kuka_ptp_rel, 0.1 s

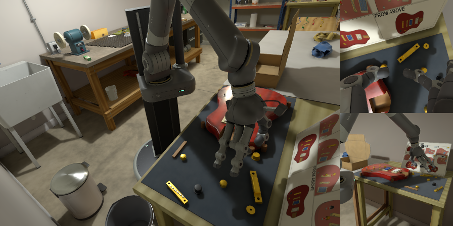R joints -18 23 -4 101 -6 43 67, 661 170 948, 30 11 -95, 39 -92 2, 32, tips 0 -29 158, 30 124 157, 0 26 160, -30 122 159. Torso joints 674. Base. Camera 995 -121 1386, -81 13 -58, 24 96 -11

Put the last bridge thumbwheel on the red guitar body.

PTP_REL {A1 0.60, A2 1.62, A3 -0.86, A4 -2.54, A5 0.63, A6 1.40, A7 1.48}
GRIP(32.0)
